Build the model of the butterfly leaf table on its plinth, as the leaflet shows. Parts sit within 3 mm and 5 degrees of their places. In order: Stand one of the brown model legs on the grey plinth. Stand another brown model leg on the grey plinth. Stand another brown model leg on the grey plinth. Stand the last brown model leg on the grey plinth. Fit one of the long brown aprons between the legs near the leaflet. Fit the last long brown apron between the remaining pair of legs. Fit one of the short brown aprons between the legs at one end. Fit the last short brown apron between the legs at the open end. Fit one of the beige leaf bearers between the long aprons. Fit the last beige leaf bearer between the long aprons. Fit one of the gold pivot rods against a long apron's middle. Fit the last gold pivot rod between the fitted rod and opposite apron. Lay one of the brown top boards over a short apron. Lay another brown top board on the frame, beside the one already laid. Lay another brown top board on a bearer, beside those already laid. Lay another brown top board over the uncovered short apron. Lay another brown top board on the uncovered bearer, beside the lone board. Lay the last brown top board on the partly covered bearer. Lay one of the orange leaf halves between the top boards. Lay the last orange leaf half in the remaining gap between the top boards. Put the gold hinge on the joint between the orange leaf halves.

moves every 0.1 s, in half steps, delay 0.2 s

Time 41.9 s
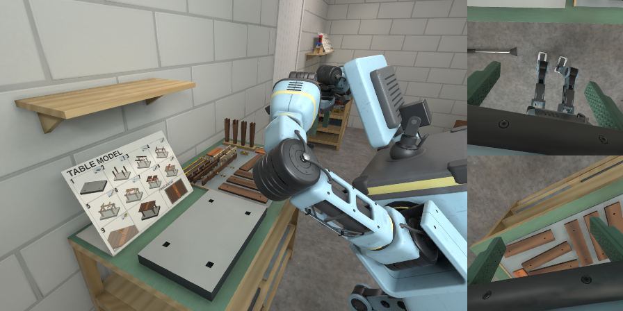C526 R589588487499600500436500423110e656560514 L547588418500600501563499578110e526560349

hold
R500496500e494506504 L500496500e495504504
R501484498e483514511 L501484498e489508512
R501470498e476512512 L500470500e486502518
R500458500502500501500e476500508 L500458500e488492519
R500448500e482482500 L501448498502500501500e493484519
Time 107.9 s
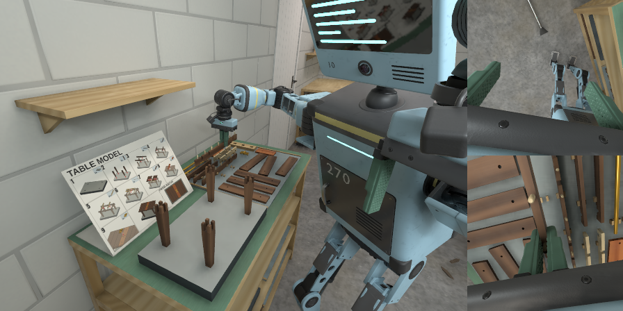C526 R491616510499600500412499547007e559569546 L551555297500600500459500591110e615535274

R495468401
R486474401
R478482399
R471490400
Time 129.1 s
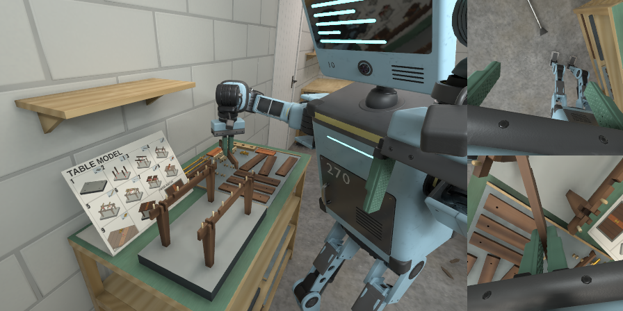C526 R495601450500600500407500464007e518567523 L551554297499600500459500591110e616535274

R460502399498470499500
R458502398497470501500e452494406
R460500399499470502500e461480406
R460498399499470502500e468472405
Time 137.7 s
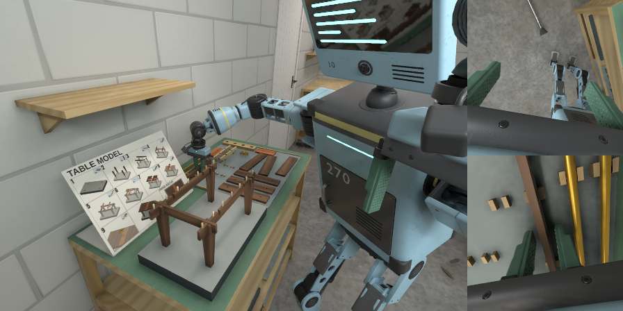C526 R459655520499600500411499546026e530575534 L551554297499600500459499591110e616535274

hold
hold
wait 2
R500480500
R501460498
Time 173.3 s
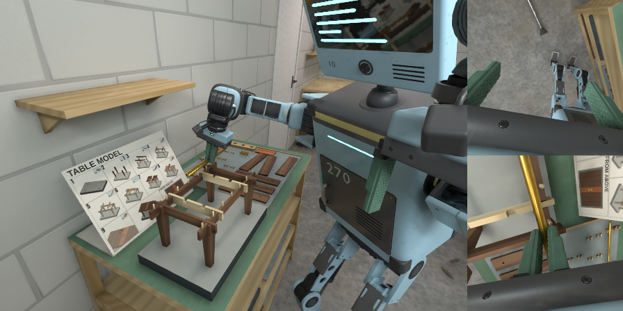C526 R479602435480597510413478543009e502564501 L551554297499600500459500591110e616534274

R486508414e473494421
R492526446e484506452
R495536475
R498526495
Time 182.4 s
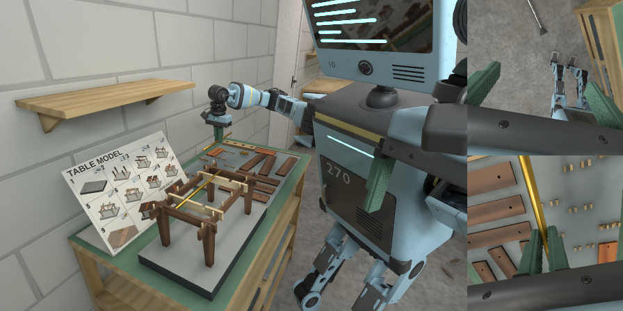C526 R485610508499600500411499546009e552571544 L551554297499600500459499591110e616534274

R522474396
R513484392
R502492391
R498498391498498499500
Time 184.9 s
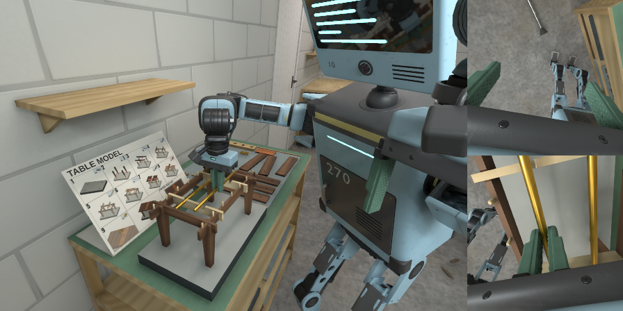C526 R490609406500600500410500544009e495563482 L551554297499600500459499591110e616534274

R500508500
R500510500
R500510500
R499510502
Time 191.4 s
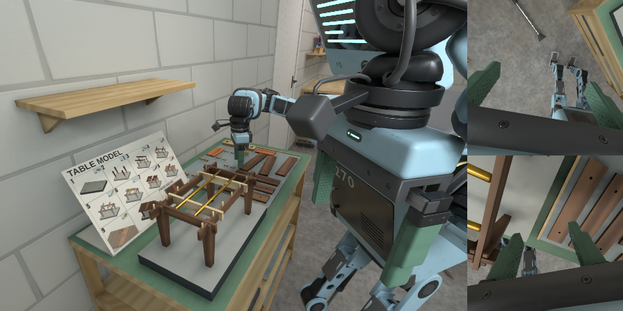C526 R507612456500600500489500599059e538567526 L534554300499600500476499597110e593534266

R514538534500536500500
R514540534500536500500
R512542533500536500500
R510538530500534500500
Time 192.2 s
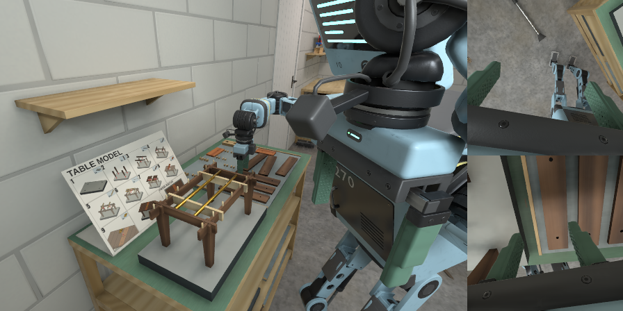C526 R512628469500600499539500592059e551571534 L534554300499600500476499597110e593534266

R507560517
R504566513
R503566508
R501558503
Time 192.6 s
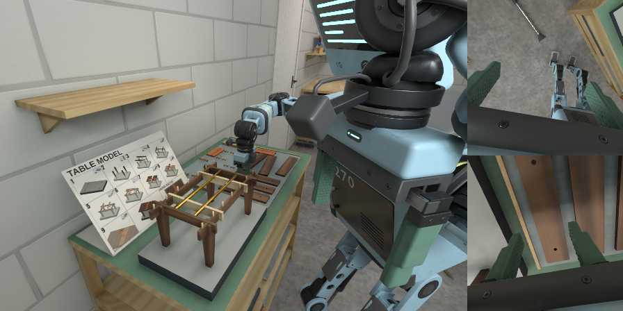C526 R513640473500600499547500589059e555573536 L534554300499600500476499597110e593534266

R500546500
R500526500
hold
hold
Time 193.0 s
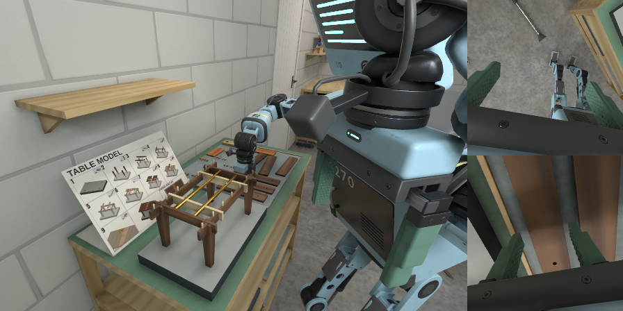C526 R513652473500600499546500589059e554576535 L534554300500600500476499597110e593534266

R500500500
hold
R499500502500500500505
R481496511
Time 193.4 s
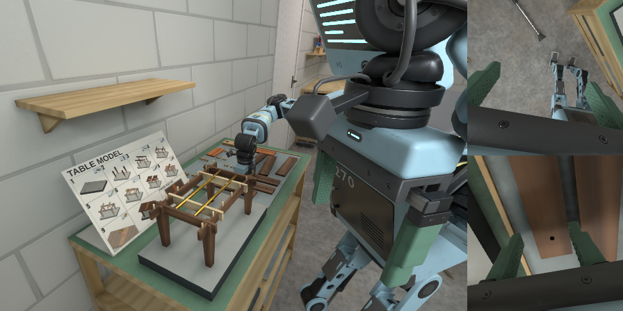C526 R513652473500600499546501589059e554576535 L534554300499600500476499597110e593534266

R457492523
R433488538e488488496
R414486550502498501500e483488494
R406484553
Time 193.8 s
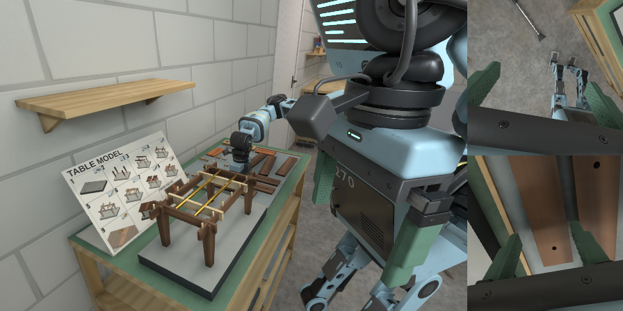C526 R507651477500600499546500589064e553576535 L534554300499600500476499597110e593534266

R413488552
R433506538
R462526521
R486526509
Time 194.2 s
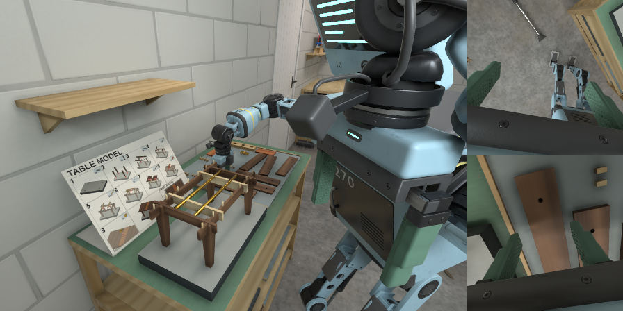C526 R488648488500600500546500589064e548574533 L534554300499600500476499597110e593534266

hold
R500502500
hold
hold
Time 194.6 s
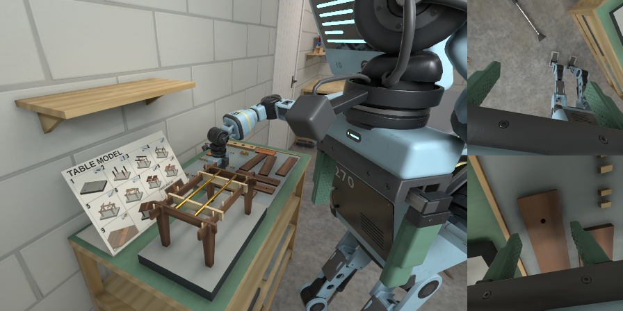C526 R485652490500600500546500589064e546575531 L534554300500600500476499597110e593534266

R497508501
R496516503499502502500
R496522503
R499522502
R500514500
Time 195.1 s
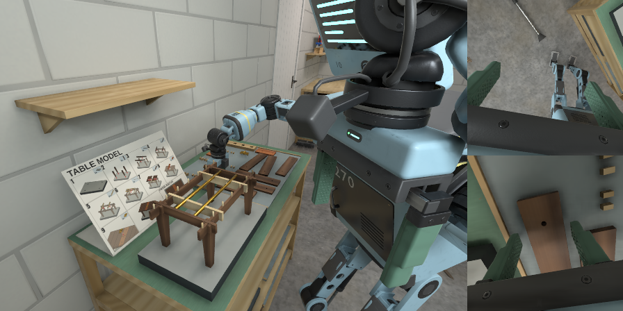C526 R484654490499600500546501589064e545576531 L534554300500600500476499597110e593534266

hold
R500500500
R500500500500500500475
hold
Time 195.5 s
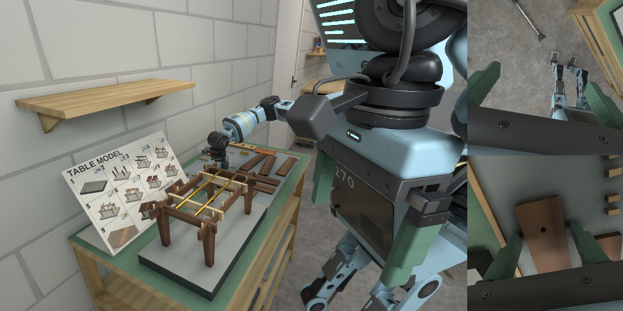C526 R484657490499600500546501589064e545577531 L534554300500600500476499597110e593534266

hold
hold
hold
hold
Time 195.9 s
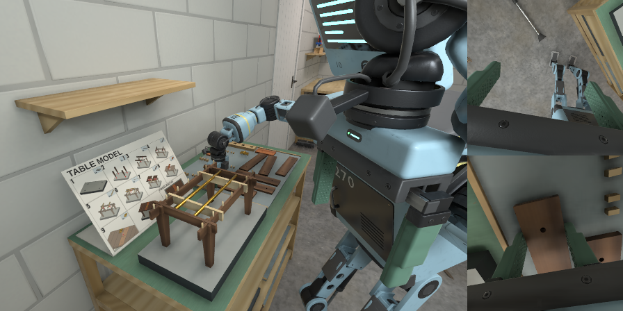C526 R484657490499600500546501589049e545577531 L534554300500600500476499597110e593534266

R500480500
R500458500
R500428500
R499408497
R497396489
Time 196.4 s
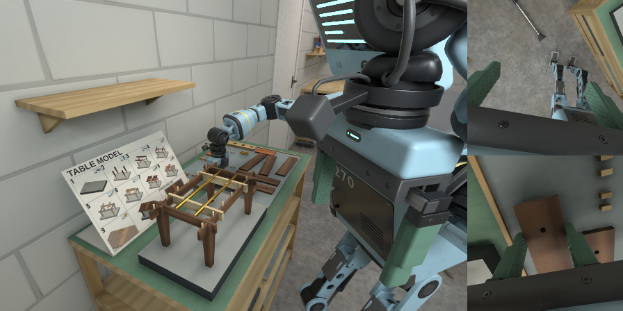C526 R484648490499600500546501589049e547575532 L534554300500600500476499597110e593534266

R495396479
R489398465
R483404453e463476476
R480412443e455472470
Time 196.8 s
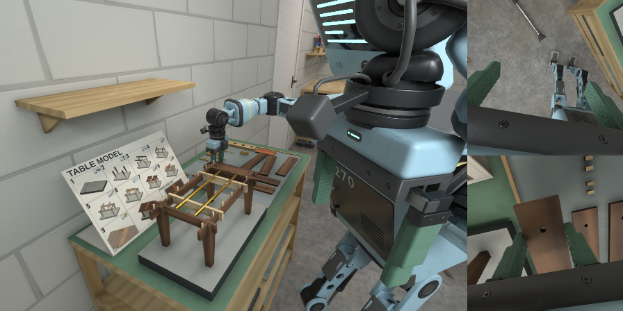C526 R483626486499600500546501589049e546571531 L534554300500600500476499597110e593534266

R477416434
R477426427
R473430421
R472442414
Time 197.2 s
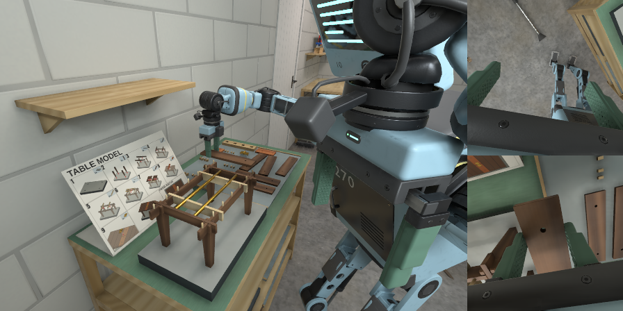C526 R479609474499600500546501589049e538567526 L534554300500600500476500597110e593534266

R471450408
R469462403
R466472399
R464482399e450478414
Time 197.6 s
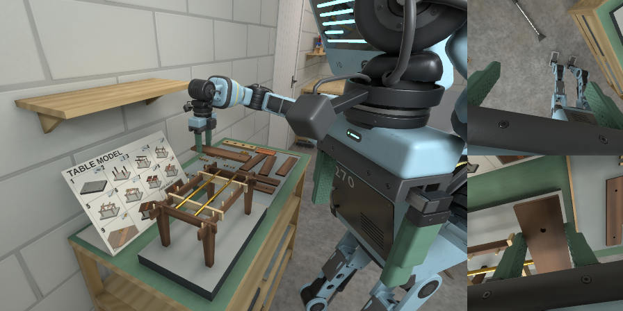C526 R472596452499600500546500589049e522560508 L534554300500600500476500597110e593534266

R466490399e454480409
R467496398e462486408
R467500398500502500500
R465500397
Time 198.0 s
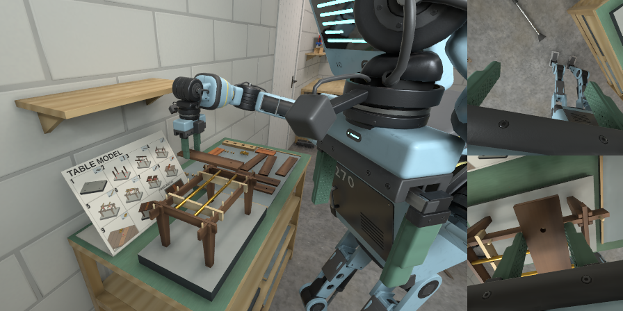C526 R464593430499600500546500589049e511556489 L534554300500600500476500597110e593534266

R465500397
R465500397
R466500399
R471502411
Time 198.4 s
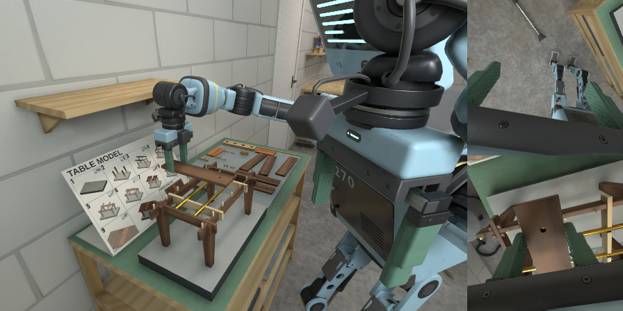C526 R458593410500600500547500588049e507555471 L534554300500600500476500597110e593534266

R474502424
R476508436
R480524447
R485540459
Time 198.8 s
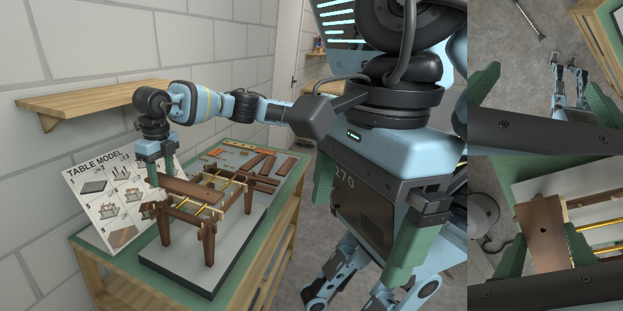C526 R451594390500600500547500588049e509554439 L534554300500600500476500597110e593534266

R490546475
R496544491
R497528501
R498510504
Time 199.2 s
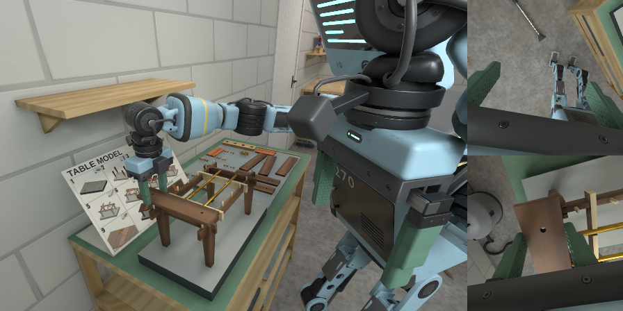C526 R449603384499600500547500588049e512559427 L534554300500600500476499597110e593534266

hold
hold
R501500498
R501502498
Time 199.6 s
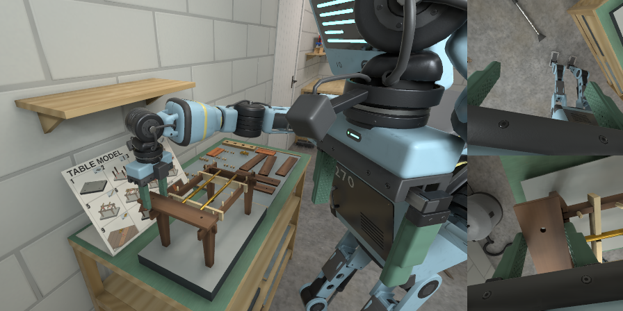C526 R449605384499600500547500588049e512560428 L534554300499600500476499597110e593534266

R502506496500498500500
R501508498
R500510500
R500510500
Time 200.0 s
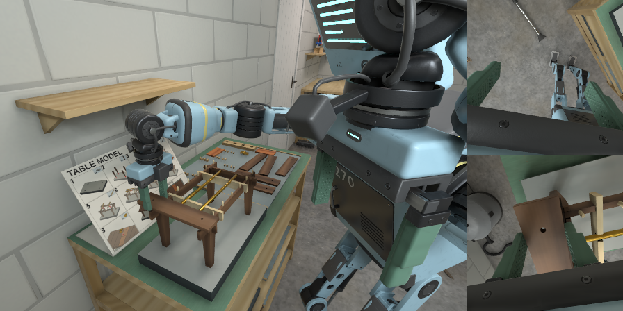C526 R449606384499600500546500589049e512560428 L534554300500600500476499597110e593534266

R500510500
R500510500
R499510497
R497508496
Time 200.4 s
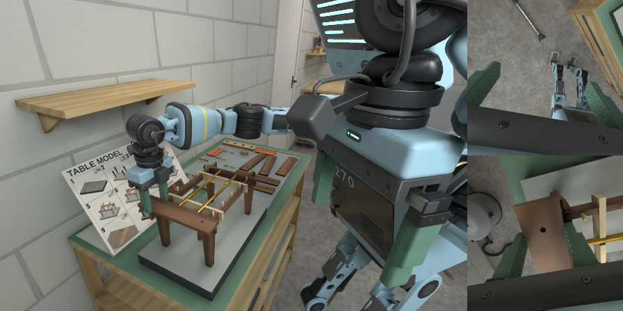C526 R449608384499600500546500589049e511561429 L534554300500600500476499597110e593534266

R499506497
R501506498
R500504500
R500502500
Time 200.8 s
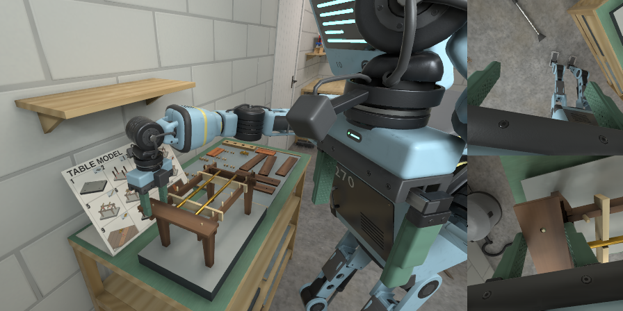C526 R449610383499600500546500589049e512562427 L534554300499600500476499597110e593534266

hold
hold
R500502500499500502513
hold
R499500502500500500500
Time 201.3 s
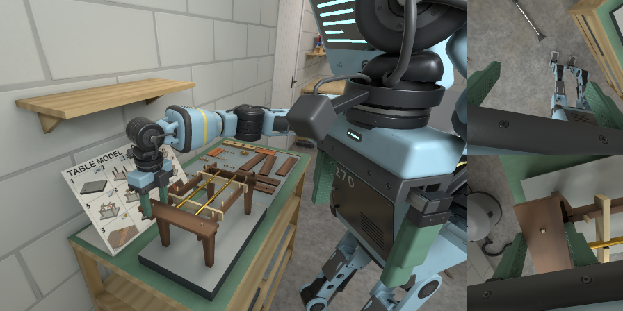C526 R449610383499600500546501589057e511562429 L534554300499600500476499597110e593534266

hold
R501496498
R502476501
R504454506
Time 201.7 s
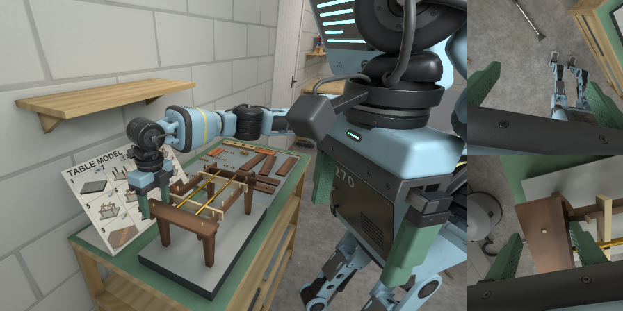C526 R449610383499600500546501589062e511562429 L534554300500600500476499597110e593534266

R511458517
R519480528
R522494536
R522494536
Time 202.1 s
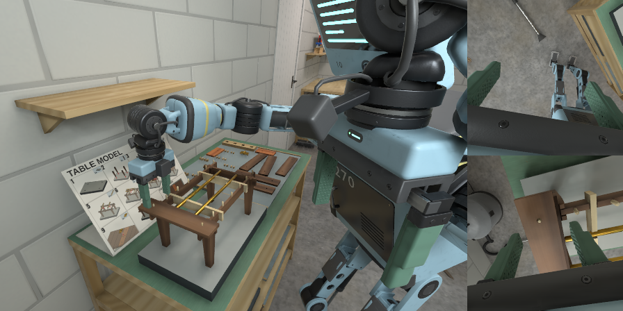C526 R451603385498600500546501589062e510559433 L534554300499600501476499597110e593534266

R526492536
R537494550
R548498569499500497503
R555500585
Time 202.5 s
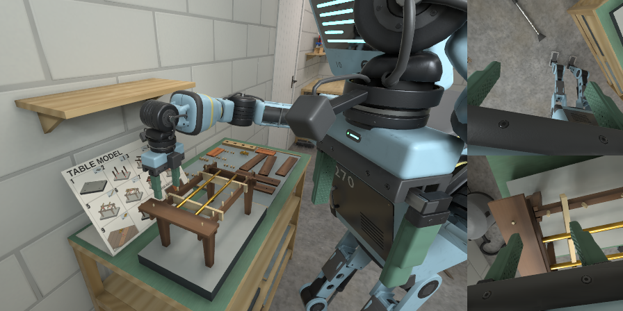C526 R456601394498600500546501589062e507558450 L534554300500600501476499597110e593534266

R560500589
R561500592
R563500591
R563502591
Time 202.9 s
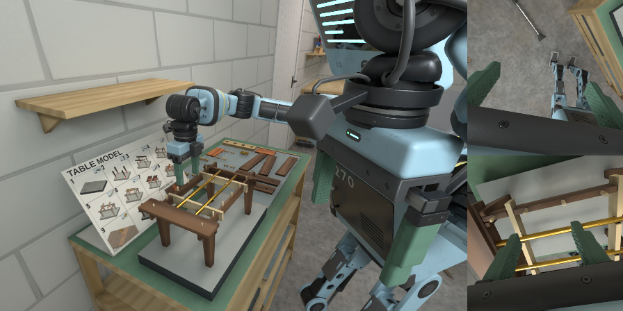C526 R468601412499600499546501589065e507559474 L534554300500600501476499597110e593534266

R563502593
R562502595
R563502593e556502592
R563508591
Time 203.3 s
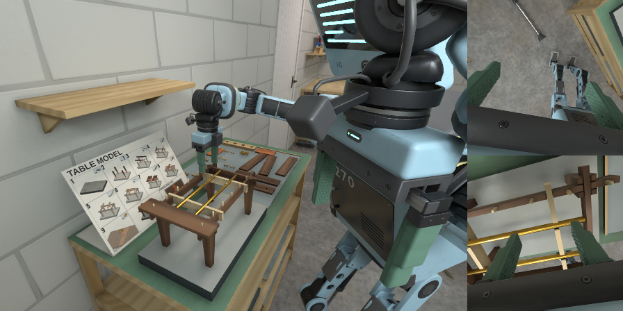C526 R482601432499600499546501589065e515561497 L534554300500600501476499597110e593534266

R562514590
R560526589
R556538587
R553550581
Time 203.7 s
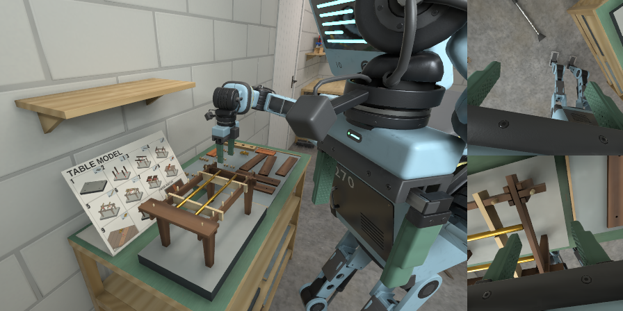C526 R497605454499600499546501589065e533564521 L534554300499600501476499597110e593534266

R551562576
R546572568
R542580562
R539586556
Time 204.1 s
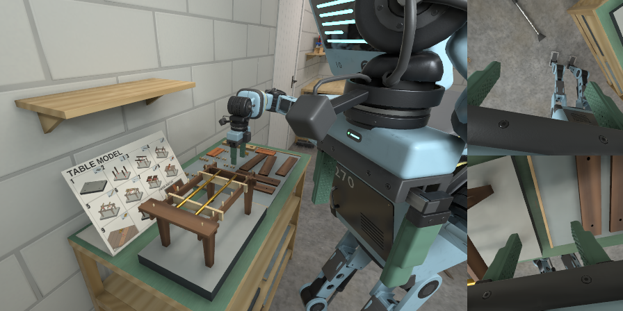C526 R508618471499600499546501589065e551569534 L534554300499600501476499597110e593534266

R536590552
R533592550
R533592549
R530578542
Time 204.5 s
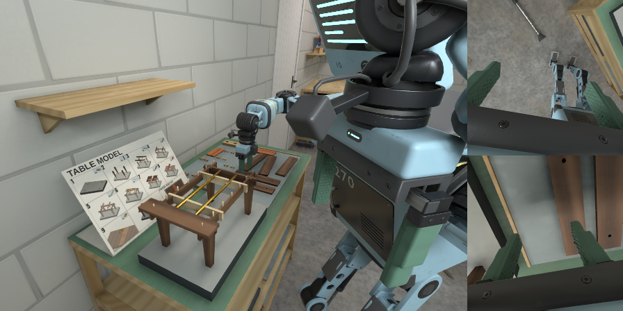C526 R515635481500600500546501589065e563571539 L534554300499600501476499597110e593534266

R522558532
R512536520
hold
hold
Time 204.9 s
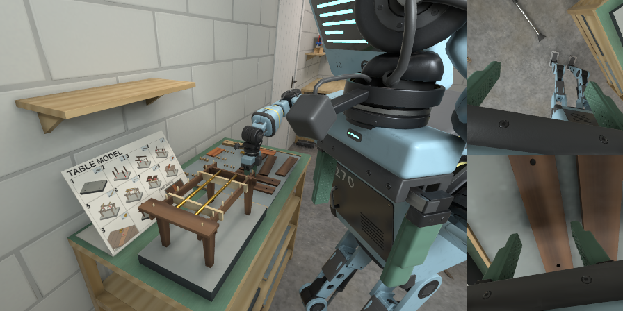C526 R521650489500600500546500589065e572570541 L534554300499600500476499597110e593534266

hold
R500500500
R500502500
R500512500
R500522500
R500524500500498500500
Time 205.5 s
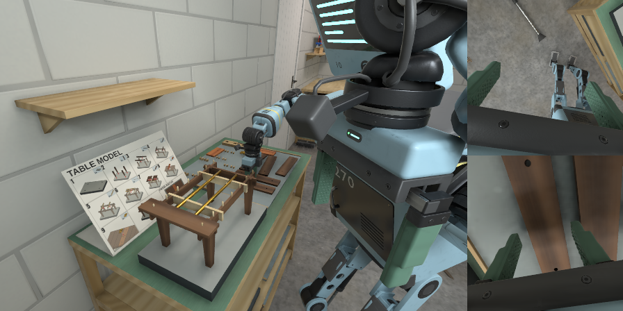C526 R521651490499600500546501589065e572570542 L534554300500600500476499597110e593534266

R500520500
hold
hold
R500500500500500500474
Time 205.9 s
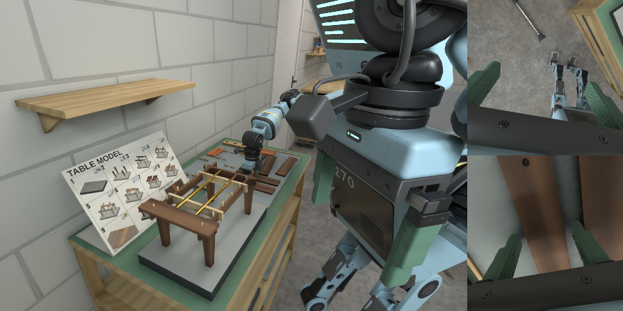C526 R521656490500600500545500589065e570571541 L534554300500600500476499597110e593534266

hold
hold
hold
hold
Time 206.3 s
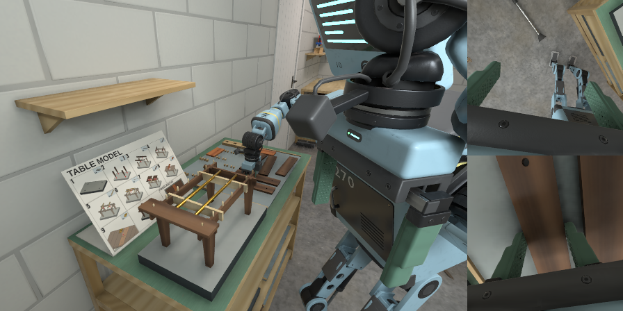C526 R521656490499600500545501589049e570571541 L534554300499600500476499597110e593534266

hold
R500480500
R500456500
R498428499e524498506
R499408497e527500505
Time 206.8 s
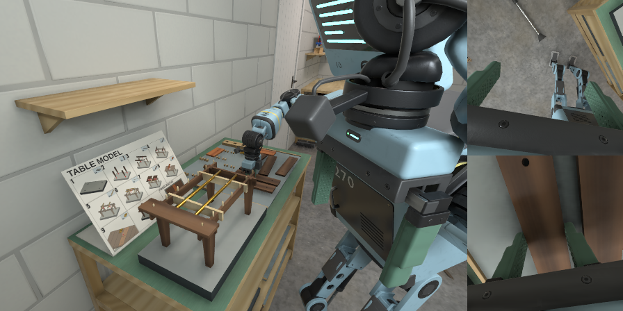C526 R521652490499600500545501589049e572570541 L534554300500600500476499597110e593534266

R495398488
R489398478
R482404461
R474412446
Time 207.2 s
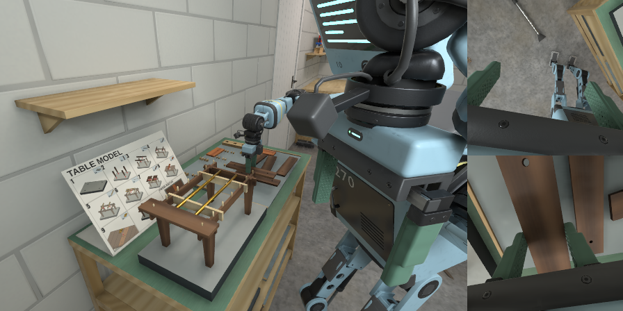C526 R521633488499600500545501589049e576570542 L534554300499600500476499597110e593534266

R466422435
R461432426
R459440418
R459448414e397482447
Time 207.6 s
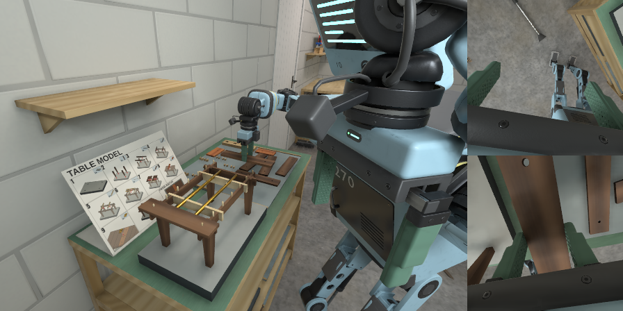C526 R514613474500600500545500589049e557569537 L534554300500600500476500597110e593534266

R456458410e401476438
R454466409
R454476407
R453484404500498500500
